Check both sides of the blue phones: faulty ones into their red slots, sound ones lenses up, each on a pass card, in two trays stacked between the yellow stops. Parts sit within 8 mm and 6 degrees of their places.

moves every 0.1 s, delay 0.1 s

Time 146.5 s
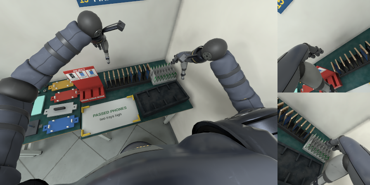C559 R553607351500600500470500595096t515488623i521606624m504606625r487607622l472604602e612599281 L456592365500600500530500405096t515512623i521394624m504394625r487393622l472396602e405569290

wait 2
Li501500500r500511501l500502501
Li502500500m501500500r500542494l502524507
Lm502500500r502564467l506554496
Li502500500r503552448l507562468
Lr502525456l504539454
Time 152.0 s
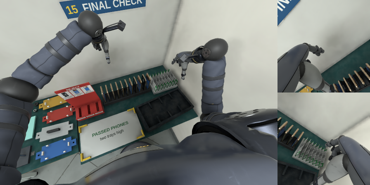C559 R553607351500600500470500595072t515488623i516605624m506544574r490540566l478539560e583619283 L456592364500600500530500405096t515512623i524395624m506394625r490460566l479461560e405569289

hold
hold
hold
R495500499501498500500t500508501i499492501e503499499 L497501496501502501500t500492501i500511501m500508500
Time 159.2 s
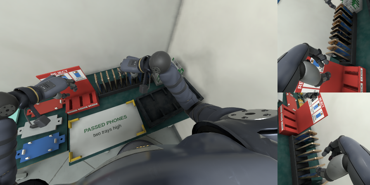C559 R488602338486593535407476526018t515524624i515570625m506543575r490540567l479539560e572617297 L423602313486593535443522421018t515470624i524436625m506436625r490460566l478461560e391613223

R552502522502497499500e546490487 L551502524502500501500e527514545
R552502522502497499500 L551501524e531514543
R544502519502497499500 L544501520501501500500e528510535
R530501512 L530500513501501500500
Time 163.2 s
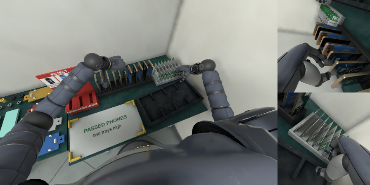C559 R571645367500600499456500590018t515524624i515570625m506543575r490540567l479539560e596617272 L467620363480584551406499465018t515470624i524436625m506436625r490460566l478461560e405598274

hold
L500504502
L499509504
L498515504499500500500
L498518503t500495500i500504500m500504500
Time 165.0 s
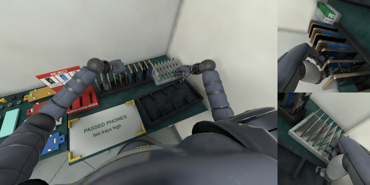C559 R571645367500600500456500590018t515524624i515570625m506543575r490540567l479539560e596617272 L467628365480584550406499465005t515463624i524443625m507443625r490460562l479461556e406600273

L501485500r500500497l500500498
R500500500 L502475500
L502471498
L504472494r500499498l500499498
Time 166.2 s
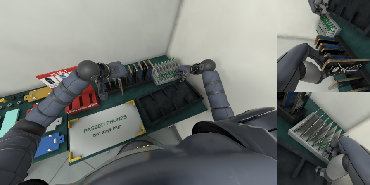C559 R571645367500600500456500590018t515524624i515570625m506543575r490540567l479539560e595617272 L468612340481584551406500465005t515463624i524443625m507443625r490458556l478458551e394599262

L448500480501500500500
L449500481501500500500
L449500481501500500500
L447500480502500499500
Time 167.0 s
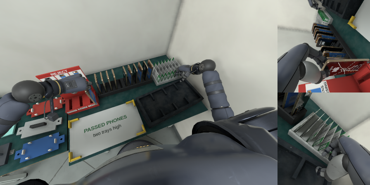C559 R571645367500600500456500590018t515524624i515570625m506543575r490540567l479539560e596617272 L424612322482582555406503465005t515463624i524443625m507443625r490458556l478458551e367579220

L447500482
L450500485501499500500
L457501492501500500500
L464502499501500500500
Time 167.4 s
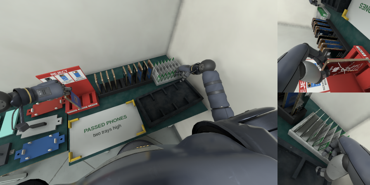C559 R571645367500600500456500590018t515524624i515570625m506543575r490540567l479539560e596617272 L402612315482580557407505464005t515463624i524443625m507443625r490458556l478458551e364564206

L471502504
L476502506t500488496m499507497r500499500
L484501505
L491500503
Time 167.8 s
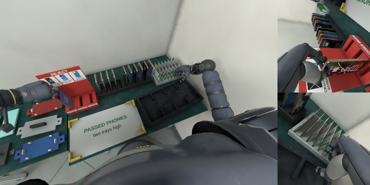C559 R571645367500600500456500590018t515524624i515570625m506543575r490540567l479539560e596617272 L390613316483580557407505465005t515463624i524443625m507443625r490458556l478458551e364564205

L496499501
hold
hold
hold
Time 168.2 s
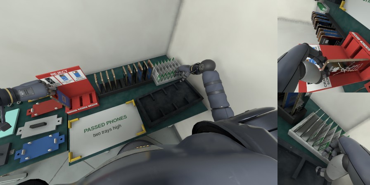C559 R571645367500600500456500590018t515524624i515570625m506543575r490540567l479539560e596617272 L388613317483580557407505465005t515463624i524443625m507443625r490457556l478458551e364564206

L500502499502501501500
L499505499503503501500
L499509500
L500513501
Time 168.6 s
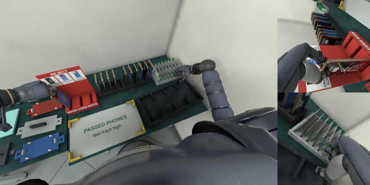C559 R571645367500600500456500590018t515524624i515570625m506543575r490540567l479539560e596617272 L388614317483578560406505467005t515463624i524443625m507443625r490457556l478458551e364565205

L500513501
L500510501499501500500
L500505500
L500502500500500500500
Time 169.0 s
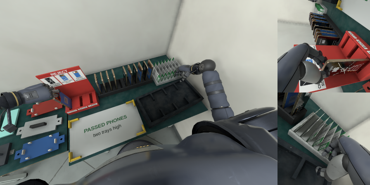C559 R571645367500600500456500590018t515524624i515570625m506543575r490540567l479539560e596617272 L388619317484579559405505468005t515463624i524443625m507443625r490457556l478458551e365567206

hold
hold
L500504501499500500500
L500509504497500499500
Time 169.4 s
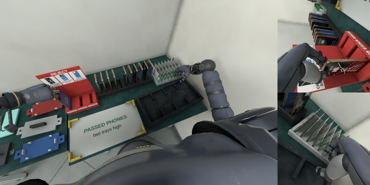C559 R571645367500600500456500590018t515524624i515570625m506543575r490540567l479539560e596617272 L388619318484579559405505468005t515463624i524443625m507443625r490457556l478458551e365568207

L499515505496500499500
L499517505497500500500
L499514503498500500500
L500509501t500491497i499504499m499505498
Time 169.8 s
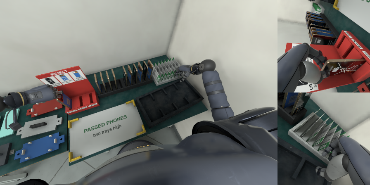C559 R571645367500600500456500590018t515524624i515570625m506543575r490540567l479539560e596617272 L387626319485582556405504468005t515463624i524443625m507443625r490457556l478458551e366573210

L500504500t500497499i500501499m500502499
Lt500501500i500499500m500499500
Lt500502500i500498500m500498500
Lt500503500i500497500m500496500
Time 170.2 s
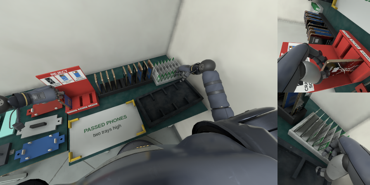C559 R571645367500600500456500590018t515524624i515570625m506543575r490540567l479539560e596617272 L387628320485582555405504468007t515465625i524442625m507442625r490457556l478458551e366574211

Lt500504500i500495500m500496500
Lt500505500i500495500m500495500r500501502l500502504
Lm500496500r500502506l500501503
Lr500501504l501502506
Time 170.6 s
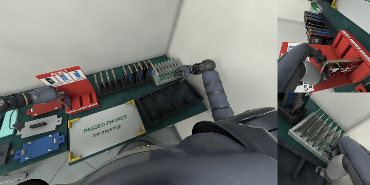C559 R571645367500600500456500590018t515524624i515570625m506543575r490540567l479539560e596617272 L387628320485582555405504468017t514469625i524437625m506437625r490458557l478459552e366574211

Lr500501503
L500499500r500500502l500500503
L500497499l500500502
L501494498r500500502l500500502
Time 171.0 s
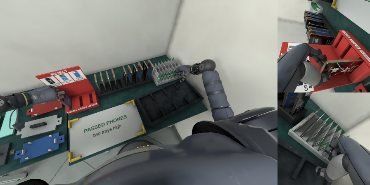C559 R571645367500600500456500590018t515524624i515570625m506543575r490540567l479539560e596617272 L387628320485582555405504468019t514471624i524436625m506435625r490459562l478460557e366574210

L504487497r500500502
L507480496t501499500i500501500m500501500r500501503l501501502
L516479498r500500502
L528483503r500500502
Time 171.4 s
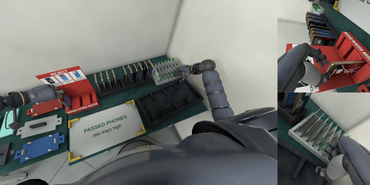C559 R571645367500600500456500590018t515524624i515570625m506543575r490540567l479539560e596617272 L389621318484582555405504468019t515470624i524436625m506436625r490460565l479461559e365570209

L542490509499499501500r500500501
L554496514
L561500517499499500500
L563501518499499500500
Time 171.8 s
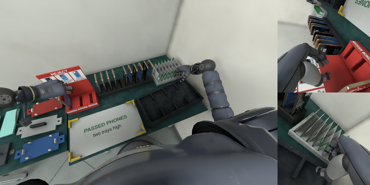C559 R571645367500600500456500590018t515524624i515570625m506543575r490540567l479539560e596617272 L405618322483582554406503467018t515470624i524437625m506436625r490460566l479461560e366575215

L563500519499499501500
L561500519
L555501523499499501500
L547501527
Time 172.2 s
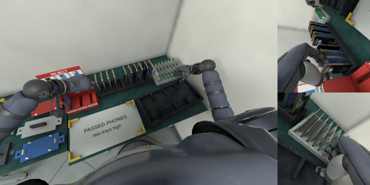C559 R571645367500600500456500590018t515524624i515570625m506543575r490540567l479539560e596617272 L435618331482583553406501466018t515470624i524437625m506436625r490460566l479461560e377593239

L533502534
L521502538499500500500
L513503539
L509502537500500500500
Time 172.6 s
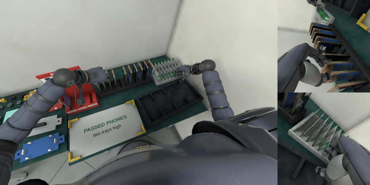C559 R571645367500600500456500590018t515524624i515570625m506543575r490540567l479539560e596617272 L448619346481584551406500465018t515470624i524437625m506436625r490460566l479461560e388597257

L506502527
L503500516
L501500506
hold
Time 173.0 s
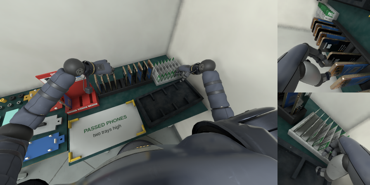C559 R571645367500600500456500590018t515524624i515570625m506543575r490540567l479539560e596617272 L450620356481584551406500465018t515470624i524437625m506436625r490460566l479461560e392596263

hold
hold
L499503502500500501500
L498508504
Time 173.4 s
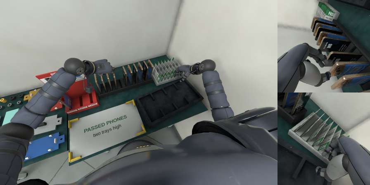C559 R571645367500600500456500590018t515524624i515570625m506543575r490540567l479539560e596617272 L450620356481584551406500465018t515470624i524437625m506436625r490460566l479461560e392596263

L497514504
L497517503t500496500i500504500m500504500
L498515501t500495500m500505500
L499511500t500495500i500505500m500505500
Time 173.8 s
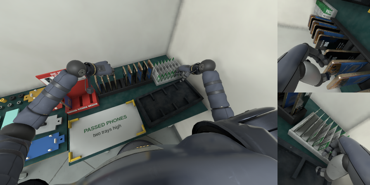C559 R571645367500600500456500590018t515524624i515570625m506543575r490540567l479539560e596617272 L449626358480584551406499465014t515468624i524439625m506438625r490460566l479461560e393598262

L500506500t500495500i500505500m500505500
Lt499500500i500505500m500499500
L500502500i500505500m500499500
Lt501494498i499501499m500502499l500500499
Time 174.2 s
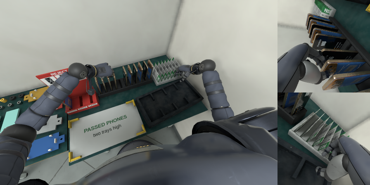C559 R571645367500600500456500590018t515524624i515570625m506543575r490540567l479539560e596617272 L449628358480583551406499465008t514466625i524444626m506443625r490460566l479461560e393599262

Lt502488497i499502499m500504499r500500497l500500498
Lt503484495i498504498m500506498l501500497
Li499506498r500500497
Lr500500497l501499497
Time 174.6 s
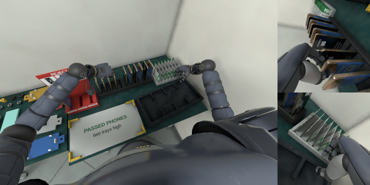C559 R571645367500600500456500590018t515524624i515570625m506543575r490540567l479539560e596617272 L449628358480583551406499465006t515464624i523443626m507443625r490460564l479461558e393599262

Lt502487496i499507497m499507497r500500497
L500500500l500500498
L500498500r500500497l500500498
L500492500
L501482500r500499497l500499498
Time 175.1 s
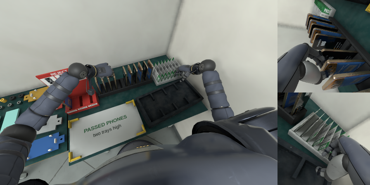C559 R571645367500600500456500590018t515524624i515570625m506543575r490540567l479539560e596617272 L449627358480584551406499465006t514464624i524443625m506443625r490460560l479461554e393598262

L502474500
L504471497
L506472491r500499498l500499498
L509479479
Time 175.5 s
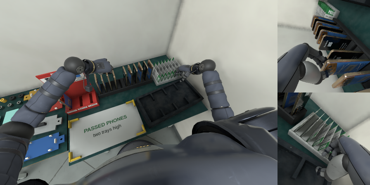C559 R571645367500600500456500590018t515524624i515570625m506543575r490540567l479539560e596617272 L450618358480584551406499465006t515464624i524443625m506443625r490459558l479460553e392595264

L511486468
L512494459m500505498r499498499l500499500
L507497457
L494500461500499500500
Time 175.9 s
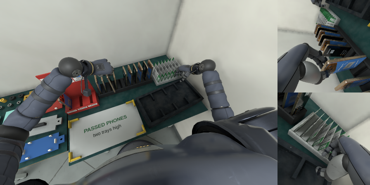C559 R571645367500600500456500590018t515524624i515570625m506543575r490540567l479539560e596617272 L455612343480583551406499465005t515464624i524443625m506444625r490458556l478458551e388596258

L478500468501499500500
L464500474502500499500
L455500478
L449500480502500499500
